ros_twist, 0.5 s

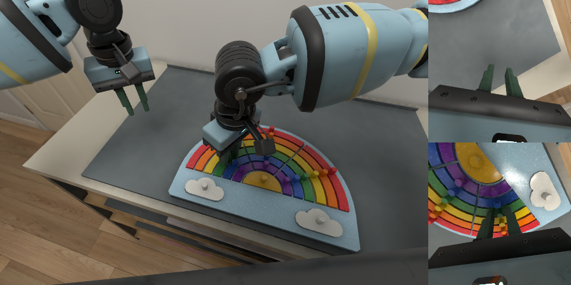R 439 -61 50, 1 1 -100, -63 78 0, 24. L 546 139 114, 0 -1 -100, -30 95 -1, 24. Base. Head -5 53. Camera 196 -6 422, 60 -5 -79, -9 -100 0

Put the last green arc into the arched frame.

right_twist: {linear: {x: -0.027, y: -0.083, z: 0.090}, angular: {x: 0.00, y: 0.00, z: 0.00}}
right_gripper: {position: 0.024}
left_twist: {linear: {x: 0.000, y: 0.000, z: 0.000}, angular: {x: 0.00, y: 0.00, z: 0.00}}
left_gripper: {position: 0.024}
cmd_vel: {linear: {x: 0.000, y: 0.000}, angular: {z: 0.000}}
head: {pan: 0.00, tilt: 0.00}
